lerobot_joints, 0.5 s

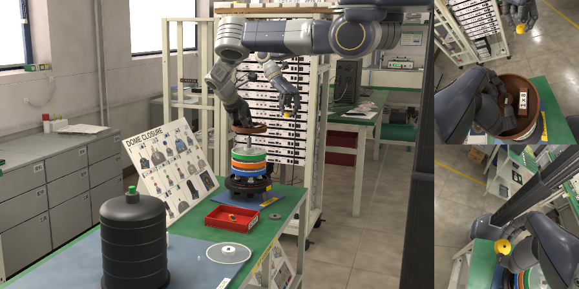R joints 54 86 -105 66 111 -107 -149, 410 -365 287, 0 0 -100, -95 32 0, 24, tips 15 25 124, 24 63 125, 6 64 125, -10 43 56, -22 42 51. L joints -2 86 -118 52 -30 46 136, 476 -138 261, -36 -8 -93, -24 97 1, 13, tips 17 -27 107, 18 -65 108, 7 -45 63, -10 -42 56, -22 -42 51. Torso joints 769. Base. Camera -111 1341 611, 42 -87 -25, -90 -44 0
{"right_j1.pos": 54.3, "right_j2.pos": 86.2, "right_j3.pos": -104.7, "right_j4.pos": 66.1, "right_j5.pos": 111.1, "right_j6.pos": -107.0, "right_j7.pos": -148.9, "right_grip.pos": 25, "right_thumb_x.pos": 14.8, "right_thumb_y.pos": 24.8, "right_thumb_z.pos": 124.1, "right_index_x.pos": 23.7, "right_index_y.pos": 63.4, "right_index_z.pos": 125.0, "right_middle_x.pos": 6.0, "right_middle_y.pos": 63.6, "right_middle_z.pos": 125.3, "right_ring_x.pos": -10.5, "right_ring_y.pos": 43.1, "right_ring_z.pos": 56.1, "right_little_x.pos": -21.9, "right_little_y.pos": 41.9, "right_little_z.pos": 50.9, "left_j1.pos": -1.6, "left_j2.pos": 85.9, "left_j3.pos": -117.7, "left_j4.pos": 52.1, "left_j5.pos": -29.8, "left_j6.pos": 46.3, "left_j7.pos": 136.1, "left_grip.pos": 14, "left_thumb_x.pos": 17.3, "left_thumb_y.pos": -27.1, "left_thumb_z.pos": 106.6, "left_index_x.pos": 17.9, "left_index_y.pos": -65.4, "left_index_z.pos": 107.8, "left_middle_x.pos": 6.5, "left_middle_y.pos": -45.0, "left_middle_z.pos": 62.7, "left_ring_x.pos": -10.4, "left_ring_y.pos": -42.2, "left_ring_z.pos": 56.1, "left_little_x.pos": -22.1, "left_little_y.pos": -41.9, "left_little_z.pos": 51.1, "t1.pos": 769.4, "forward.pos": 0.0, "left.pos": 0.0, "turn_left.pos": 0.0}

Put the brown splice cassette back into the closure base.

{"right_j1.pos": 54.3, "right_j2.pos": 86.1, "right_j3.pos": -104.7, "right_j4.pos": 66.1, "right_j5.pos": 111.1, "right_j6.pos": -107.0, "right_j7.pos": -148.9, "right_grip.pos": 9, "right_thumb_x.pos": 17.1, "right_thumb_y.pos": 41.9, "right_thumb_z.pos": 120.0, "right_index_x.pos": 21.9, "right_index_y.pos": 52.6, "right_index_z.pos": 121.3, "right_middle_x.pos": 5.8, "right_middle_y.pos": 57.7, "right_middle_z.pos": 122.9, "right_ring_x.pos": -10.7, "right_ring_y.pos": 43.4, "right_ring_z.pos": 56.0, "right_little_x.pos": -21.4, "right_little_y.pos": 41.9, "right_little_z.pos": 50.8, "left_j1.pos": -2.8, "left_j2.pos": 84.3, "left_j3.pos": -117.3, "left_j4.pos": 49.7, "left_j5.pos": -29.8, "left_j6.pos": 46.9, "left_j7.pos": 134.5, "left_grip.pos": 0, "left_thumb_x.pos": 17.9, "left_thumb_y.pos": -35.3, "left_thumb_z.pos": 102.9, "left_index_x.pos": 19.5, "left_index_y.pos": -55.1, "left_index_z.pos": 103.3, "left_middle_x.pos": 6.5, "left_middle_y.pos": -45.0, "left_middle_z.pos": 62.6, "left_ring_x.pos": -10.2, "left_ring_y.pos": -42.0, "left_ring_z.pos": 56.2, "left_little_x.pos": -21.7, "left_little_y.pos": -41.9, "left_little_z.pos": 51.2, "t1.pos": 769.5, "forward.pos": 0.1, "left.pos": -0.1, "turn_left.pos": 0.0}
